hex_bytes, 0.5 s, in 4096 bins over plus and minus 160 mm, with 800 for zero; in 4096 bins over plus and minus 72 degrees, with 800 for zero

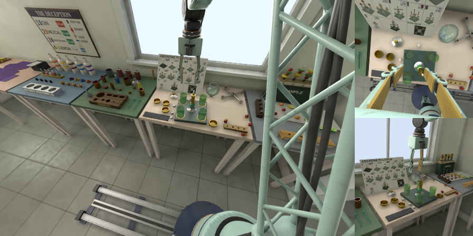R 72 405 684, 1 100 0, 97 -1 -23, 75. Base. Camera 659, 0 75 66, 100 0 0

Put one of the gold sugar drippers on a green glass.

5DF2D28F2802806664921800800800
